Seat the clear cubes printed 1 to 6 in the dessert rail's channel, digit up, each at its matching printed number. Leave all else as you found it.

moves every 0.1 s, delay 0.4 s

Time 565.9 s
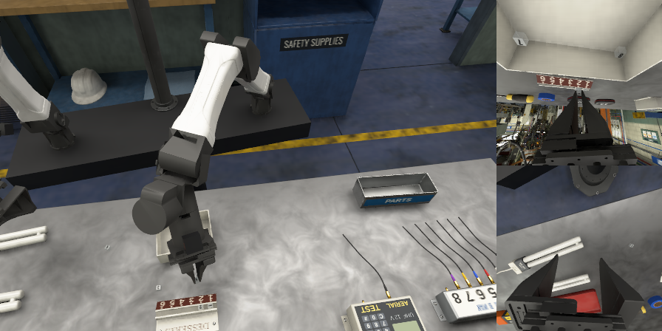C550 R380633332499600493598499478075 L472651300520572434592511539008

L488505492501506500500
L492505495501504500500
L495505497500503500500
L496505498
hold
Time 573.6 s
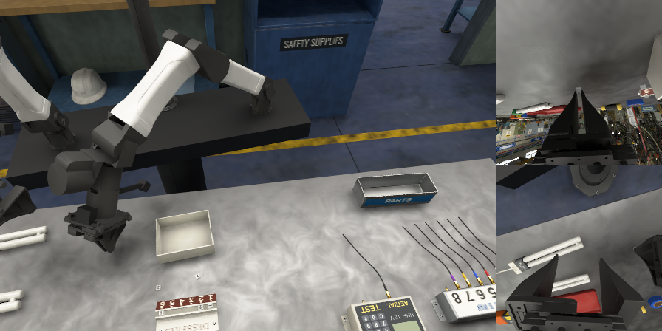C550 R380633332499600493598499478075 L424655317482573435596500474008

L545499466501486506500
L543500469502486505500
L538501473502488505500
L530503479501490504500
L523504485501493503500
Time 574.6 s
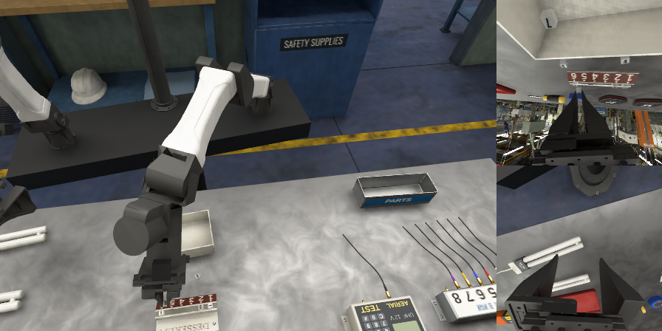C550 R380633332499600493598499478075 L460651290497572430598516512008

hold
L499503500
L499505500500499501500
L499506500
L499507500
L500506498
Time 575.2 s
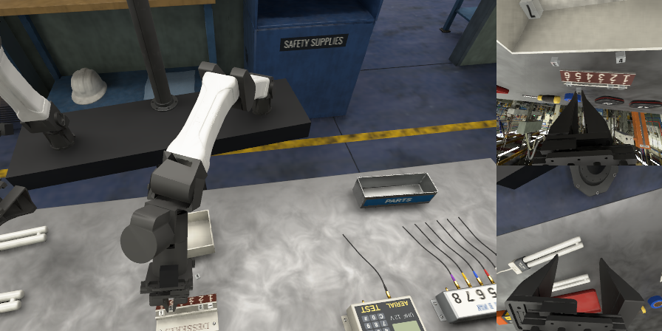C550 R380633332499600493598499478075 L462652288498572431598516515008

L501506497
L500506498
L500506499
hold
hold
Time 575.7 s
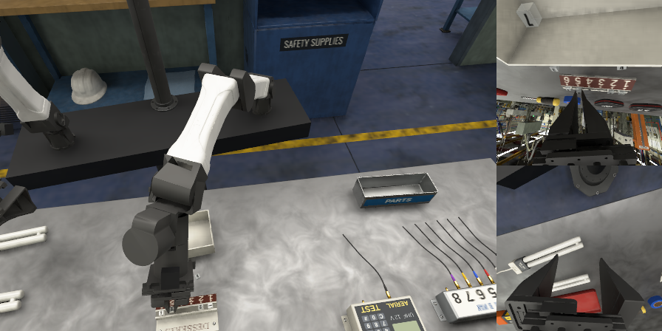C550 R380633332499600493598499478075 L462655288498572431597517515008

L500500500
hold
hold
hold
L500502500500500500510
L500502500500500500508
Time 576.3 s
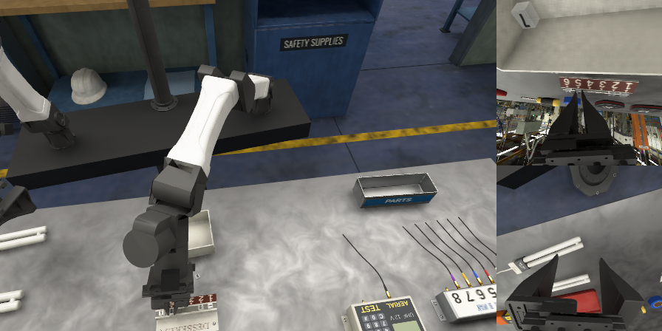C550 R380633332499600493598499478075 L462655288498572430597517515008

hold
hold
hold
R503500499500498500500 L500499500
R506501498499496499496 L500496500501500500500
R512502495498492498500 L500490500
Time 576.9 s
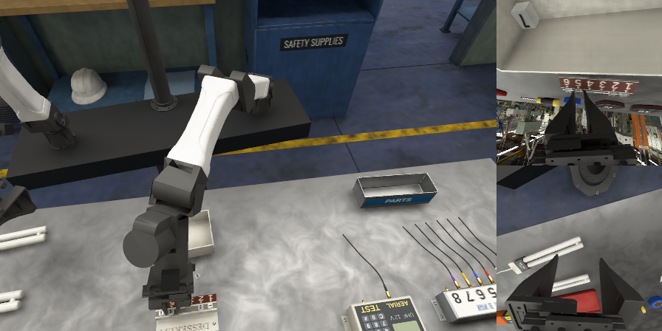C550 R380633332499600493598499478075 L462656288498572430597517515016

R518503492496487497496 L500485500
R523504490495483496500 L506484503500499500500
R526504488494481495496 L512486506501498500503
R528504488494480495500 L520487509501496500500
R530504487493479495497 L527486511500494500500
R530504487493479495500 L537486514500493500500
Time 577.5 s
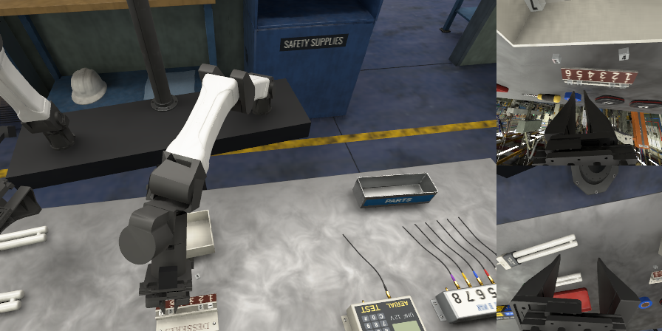C550 R385634330502599490599497489067 L462651287498572430597517515016

R529504487494478495496 L546485516499491500504
R529504487494478494500 L552484518499490501500
R530504487494479494496 L554484519499489501500
R530504487493479495500 L555484520499489500500
R530504488493479495496 L554484520499489500504
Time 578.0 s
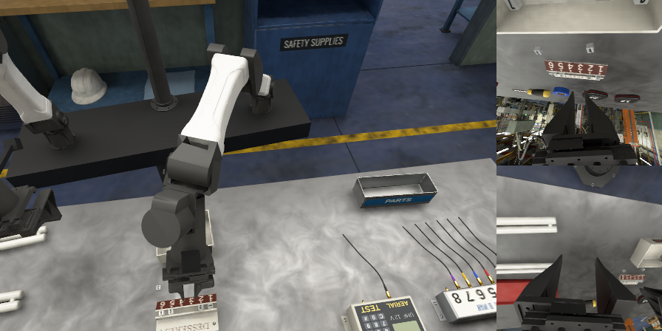C550 R398636325514597482597490521056 L474646292504573431596516523023

R529504488493479495500 L555484521500489500500
R529505487494479495496 L555484521500489500500
R530505487494479495500 L554485521499489500500
R530505488494479494496 L551487520500490500503
R530505488494479494500 L544490517500492500500
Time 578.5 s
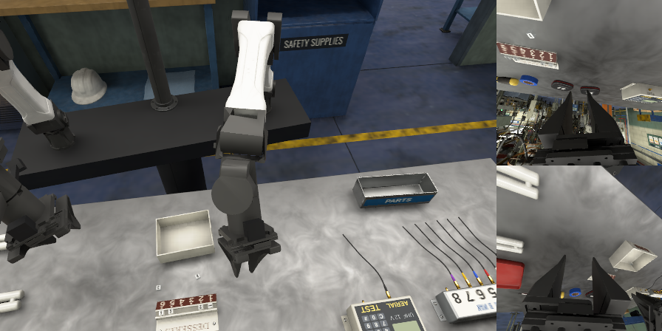C550 R411638320529594480583486553048 L499639302515572432591517538027

R529505488493479495497 L535492514500494500500
R530505488493478495500 L525495511500496500500
R530506489493478495496 L516496508500497500500
R530506489494479494500 L508498504
R530507489494479494496 L503499502
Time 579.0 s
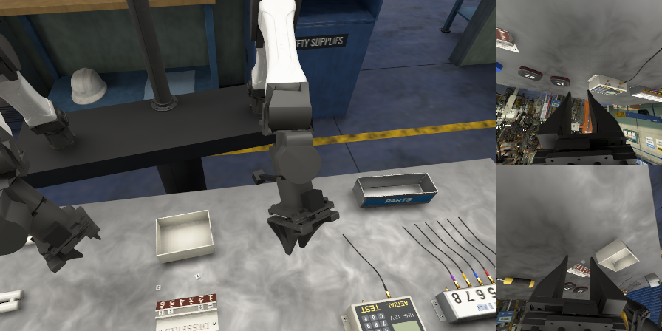C550 R424640314542589483561486578037 L522633310526572435584517552030

R529507489494479495500
R528508490493479495496
R528508490494479495500
R528510490494479495497
R526512490495480495500
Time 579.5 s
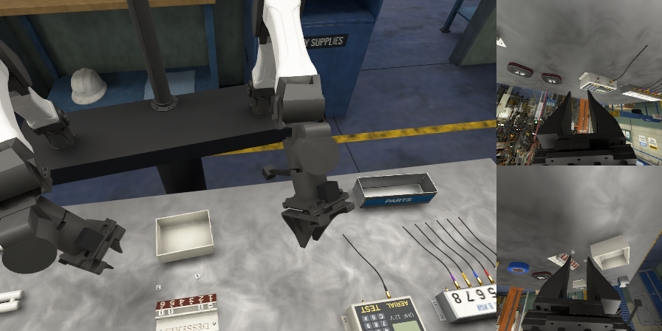C550 R438643309554584490530492595029 L528632313528572436582517555030

R524514492495481496500
R520516494496484497500
R516518495497487497500
R510517497499492498500
R505514500500496499497
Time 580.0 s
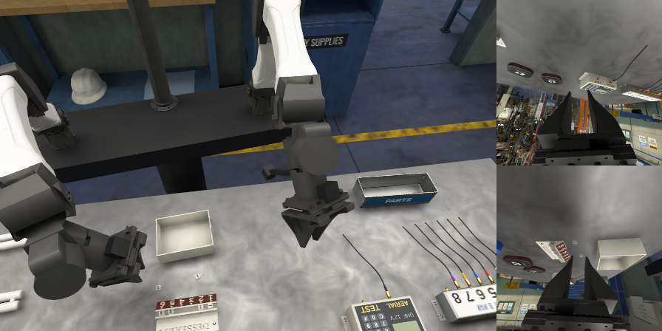C550 R450647303562578500498501600022 L528632313528572436582517555030

R502509502500498500497
R501505501500499500497
hold
hold
hold
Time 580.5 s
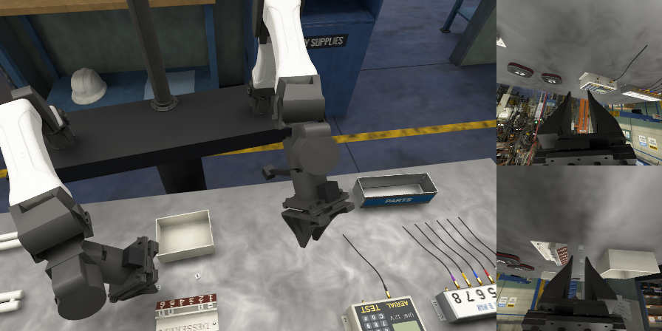C550 R455653301564576506484505599019 L528632313528572436582517555030

hold
R502503501
R503506502
R502510501500499500500
R501511500
R501509500
R501507500
hold
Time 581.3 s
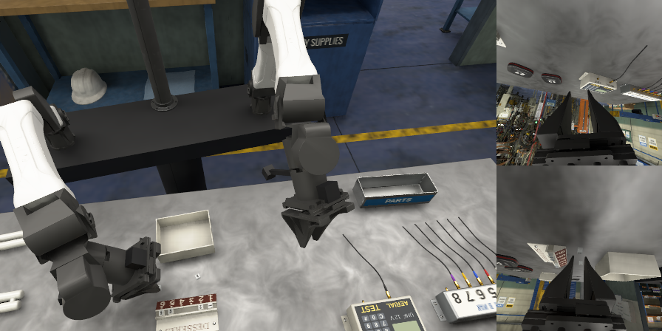C550 R456655302564577507483505598019 L528632313528572436582517555030

hold
hold
R501502500500499499481
hold
hold
R501501500500500500500
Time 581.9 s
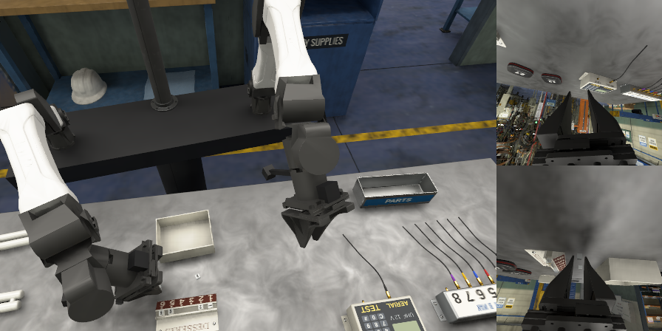C550 R456658302564577507483505598019 L528632313528572436582517555030

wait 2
R500496499
R501491499500501500500
R503487499501506499500
R504486498501511498500
R506486496501516498500
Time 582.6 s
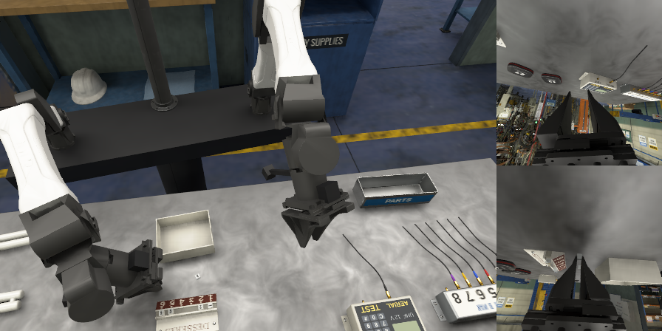C550 R456658302564576507483505598008 L528632313528572436582517555030

R508489495502519497500
R509492494502520497500
R509494494502521497500
R510495494502521497500
R509495494502521496500
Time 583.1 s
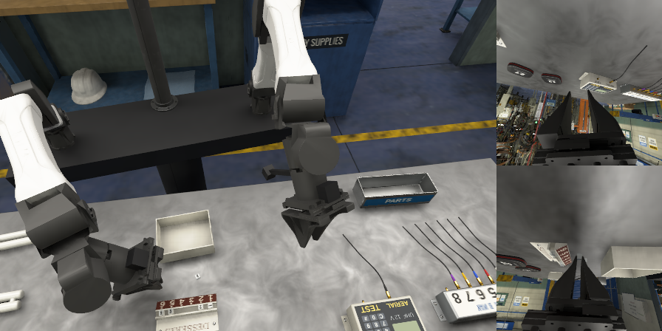C550 R458652301566575499497504600008 L528632313528572436582517555030

R509496494501521496500
R509496494501521496500
R509496494502521497500
R508496493502521497500
R508496493502521496500
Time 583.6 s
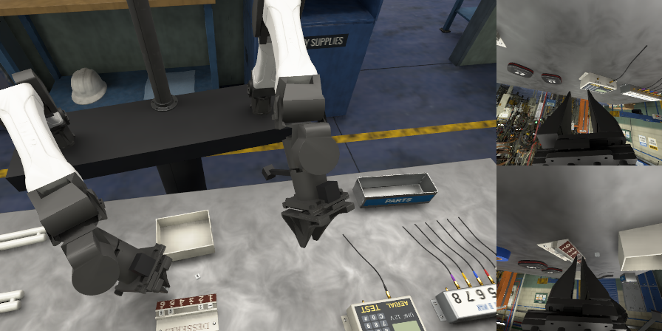C550 R462651299566572480530499595008 L528632313528572436582517555030

R509496494501520496500
R508496494501520496500
R508496494502521496500
R508497494502521496500
R509498494502521496500
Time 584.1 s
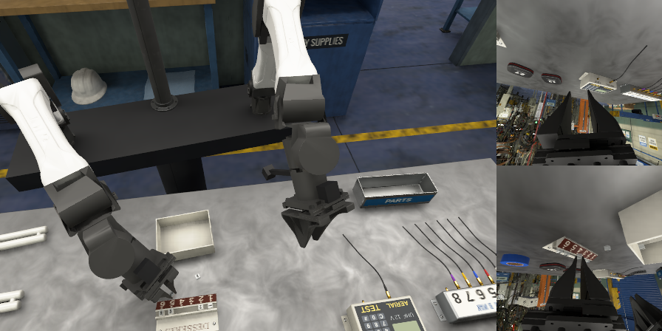C550 R465650296560571462559493580008 L528632313528572436582517555030

R508500494502521497500
R508500495502521497500
R508501496502521497500
R507502496503521497500
R506503496503519497500
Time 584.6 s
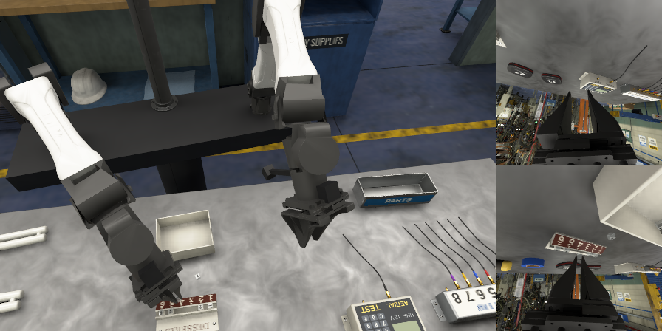C550 R469649294548569446581488557008 L528632313528572436582517555030

R506503497503517498500
R504503498502514498500
R503504499501511499500
R502505499501507500500
R501506499501505500500
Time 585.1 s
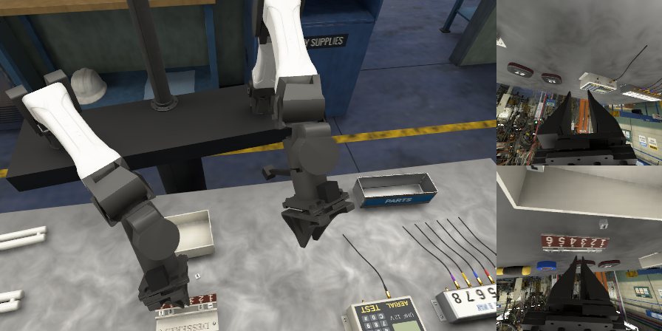C550 R472649292533569435594481528008 L528632313528572436582517555030

R500505500
hold
hold
R499504501501502500500
R499505501500503500500
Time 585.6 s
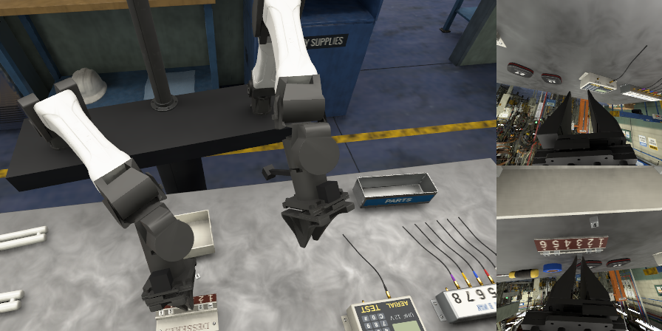C550 R474650291525569432597479515008 L528632313528572436582517555030

R498507499
R497508497500502500500
R499506497
R500506498
hold
hold
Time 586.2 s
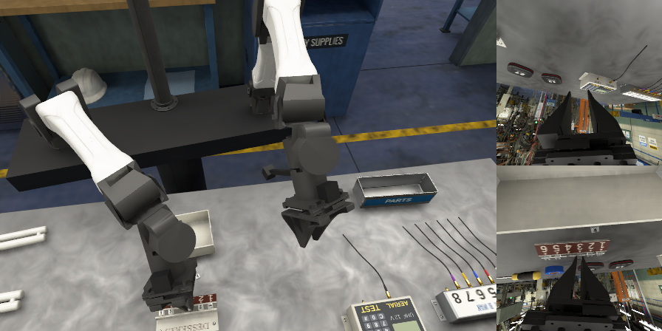C550 R473652291523569432597479512008 L528632313528572436582517555030

hold
R499502499500501500510
R499502499500501500507
hold
hold
R499501499 L498499500500502500500
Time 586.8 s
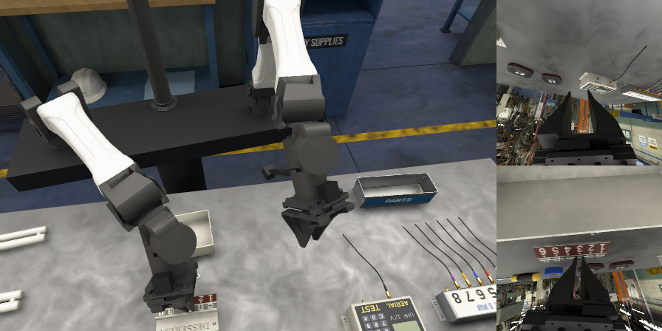C550 R473653290523569432597479512008 L528632313528572436582517555030

R499499499 L496500500500503500500
R499494499 L492502499500507499500
R499489499 L487503498500511498500
R496485500 L481504497500516498500
R491483500501502500500 L477505496500519498500
R486482500501503500500 L475506496500521497497
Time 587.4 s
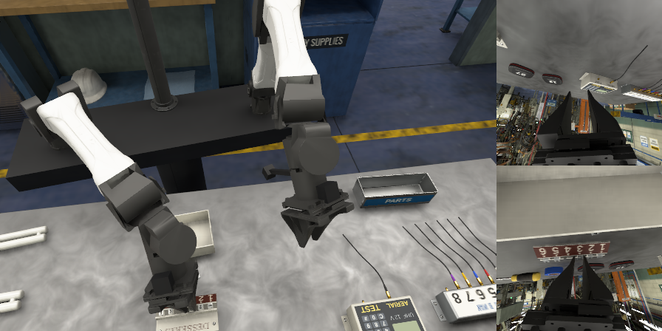C550 R473652290523569432597479512015 L527633313527572436583517554030

R483483499500503500500 L475507495500521497500
R479486498500504500503 L475509496500521497500
R473488498500505500500 L475510496501521497500
R465485497499506500504 L475510496501522497500
R457482496499507499500 L475509496500522497500
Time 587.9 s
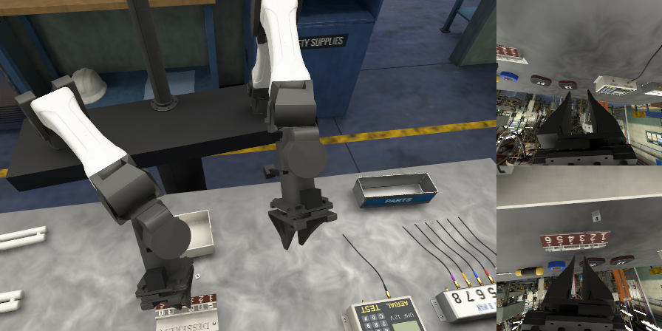C550 R471646290522570432597479510015 L519635312513572432594514533028

R450480495499508499503 L474509497500522498500
R446479495499509499500 L474509496500521498500
R446480496499509499503 L475509496501521497497
R447481497499509499500 L475509497501522497500
R453483498499508499500 L475509498501522497500
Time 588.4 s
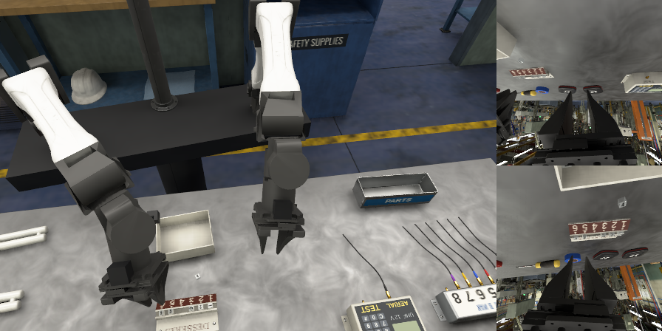C550 R457640289517570431598480503022 L508639310493573432600509500027

R462486498499507500500 L475510498501521497500
R473490498499505500500 L475510499502521497500
R481493498 L475511499502521497500
R488496499500502500503 L475511499501522498497
R495497500 L475511499501522498497
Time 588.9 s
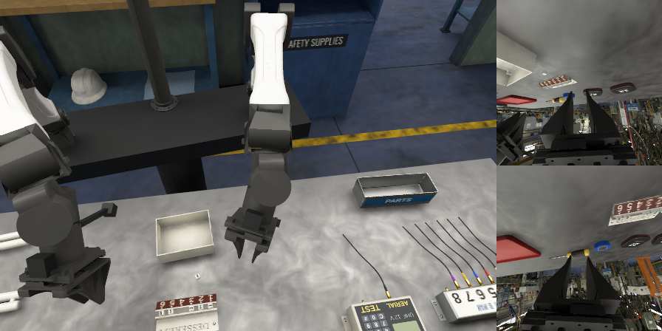C550 R433632288507570429597480490028 L496643309474574438594505467024

L475510499501522497500
L476511498502521497500
L476511499502521497500
L477511500502520498500
L480510500501517498500
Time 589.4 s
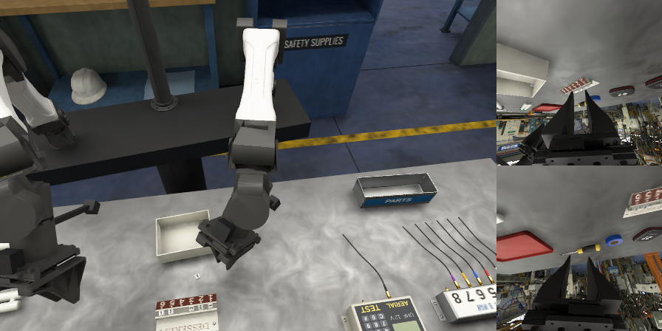C550 R424630287503569428597480485031 L485647307458576450578502438021

L483509500501514498500
L487508500501511499500
L492507501501508500500
L495506501
hold
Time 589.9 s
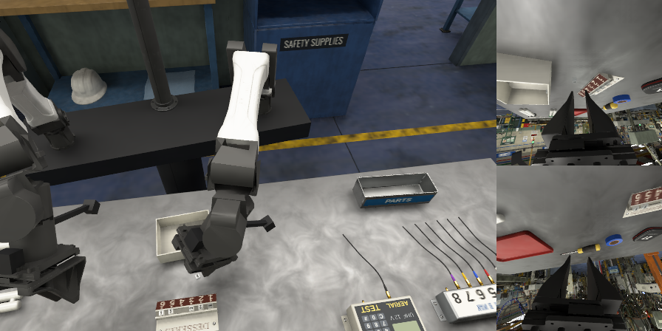C550 R424629287503569428597480485031 L475652306449579466555500417021

L499502501500501500500
hold
hold
L498503499500501500500
L497506499
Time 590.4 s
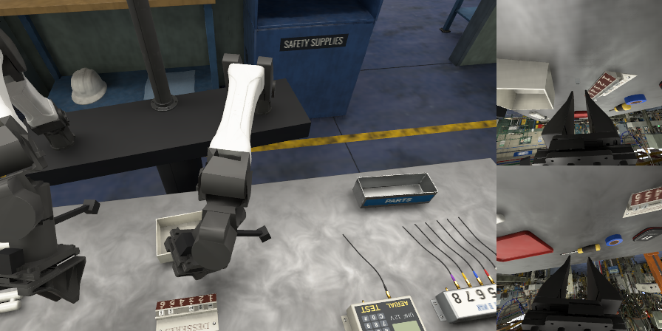C550 R424629287503569428597480485031 L471654306446580472546500411021

L497511499
L498513500500501500500
L499512500
L500509500
hold
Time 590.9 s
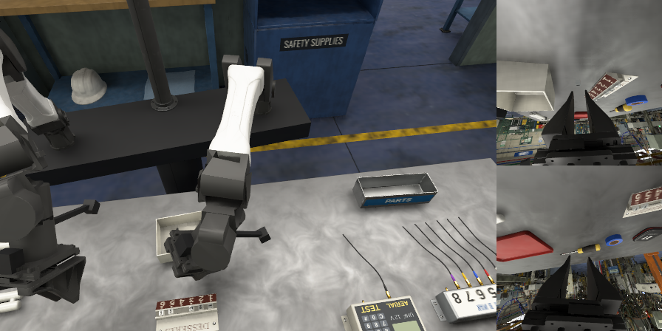C550 R424629287503569428597480485031 L471655306446580473546500411021

hold
L499502499
hold
hold
L499501499499501500479
